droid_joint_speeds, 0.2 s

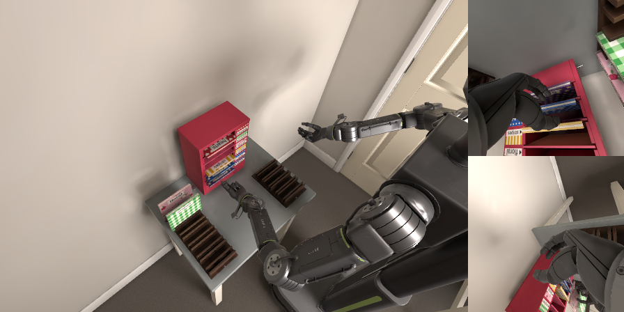R joints 26 57 -65 112 -12 -32 -112, 525 -179 232, 89 42 14, 16 0 -99, 29, tips 13 18 105, 20 61 106, 5 60 105, -8 33 55, -18 32 50. L joints 17 36 -53 78 -51 -24 -53, 580 244 119, 97 13 20, -23 38 90, 39, tips 13 -13 104, 20 -66 105, 5 -65 105, -8 -34 55, -18 -32 50. Torso joints 853. Base. Camera 147 619 1076, 43 -42 -80, -67 -75 4

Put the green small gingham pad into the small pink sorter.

[0.00, 0.00, 0.00, 0.00, 0.00, 0.00, 0.00, 0.64, 0.000, 0.000, 0.000, 0.000, 0.000, 0.000, 0.000, 0.000, 0.000, 0.000, 0.000, 0.000, 0.000, 0.000, 0.000, -0.20, -0.10, 0.63, 0.43, 0.84, -0.61, 0.62, 0.51, 0.000, 0.000, 0.000, 0.000, 0.000, 0.000, 0.000, 0.000, 0.000, 0.000, 0.000, 0.000, 0.000, 0.000, 0.000, 0.000, 0.000, 0.000, 0.00]
